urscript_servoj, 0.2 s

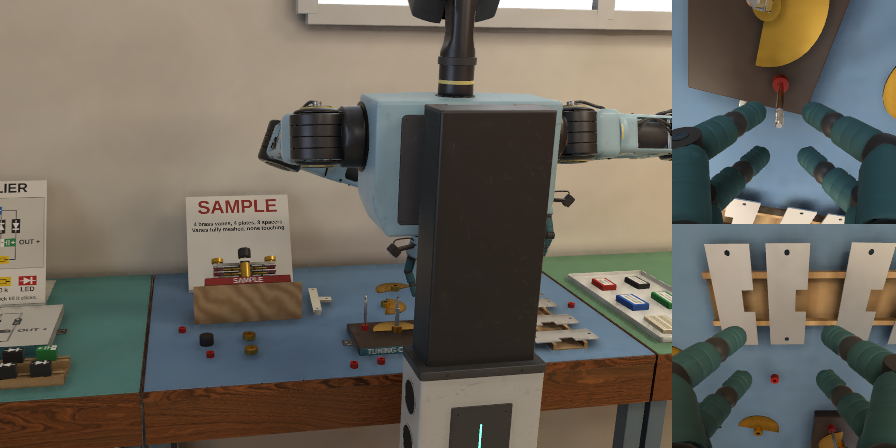R joints 76 84 -92 123 -97 75 39, 371 -321 157, 0 8 -100, -100 -1 0, 50, tips 19 -33 131, 19 33 131, -19 33 131, -19 -33 131. L joints 80 10 -111 115 -113 70 126, 273 -45 93, 3 -9 -100, 96 26 0, 24, tips 19 20 131, 19 -20 131, -19 -18 130, -19 18 130. Torso joints 757. Base. Camera -1211 458 666, 95 -19 -26, -19 -98 2
servoj([1.3203, 1.4652, -1.6003, 2.1462, -1.6860, 1.3048, 0.6790]) # right
rq_move(140) # right
set_thumb([0.019, -0.033, 0.131]) # right
set_index([0.019, 0.033, 0.131]) # right
set_middle([-0.019, 0.033, 0.131]) # right
set_ring([-0.019, -0.033, 0.131]) # right
servoj([1.3888, 0.1788, -1.9344, 2.0122, -1.9728, 1.2240, 2.1982]) # left
rq_move(201) # left
set_thumb([0.019, 0.020, 0.131]) # left
set_index([0.019, -0.020, 0.131]) # left
set_middle([-0.019, -0.018, 0.130]) # left
set_ring([-0.019, 0.018, 0.130]) # left
set_torso([0.757])
set_base([0.000, 0.000, 0.0000])

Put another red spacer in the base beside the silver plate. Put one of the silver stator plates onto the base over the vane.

servoj([1.3026, 1.4069, -1.6158, 2.0925, -1.7243, 1.2823, 0.6923]) # right
set_index([0.019, 0.034, 0.131]) # right
set_middle([-0.019, 0.032, 0.131]) # right
servoj([1.5107, 0.3982, -1.8670, 2.1452, -1.8382, 1.2510, 2.0025]) # left
rq_move(198) # left
set_index([0.019, -0.021, 0.131]) # left
set_middle([-0.019, -0.020, 0.131]) # left
set_ring([-0.019, 0.021, 0.131]) # left
set_torso([0.759])
